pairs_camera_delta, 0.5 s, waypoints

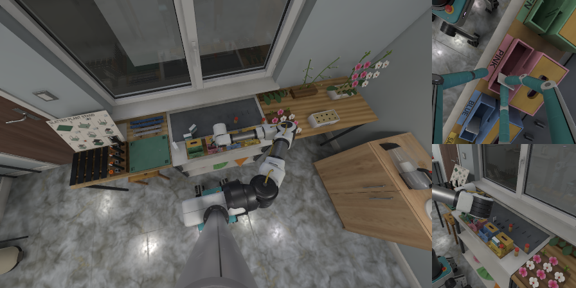R 9 11 1149, -5 32 95, -24 -92 30, 22, tips 0 -38 199, 6 4 200, -6 4 199. Base. Camera 1931, 0 -36 -93

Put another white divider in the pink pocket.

position x=-2 y=+0 z=+13 rotation rx=-4.5 ry=+0.9 rz=-0.3 grip=+1 thumb thumb_x=+0 thumb_y=+0 thumb_z=+0 index index_x=-13 index_y=+0 index_z=-4 middle middle_x=+13 middle_y=-1 middle_z=-4 | base forward=+0 left=+0 turn_left=+0.0
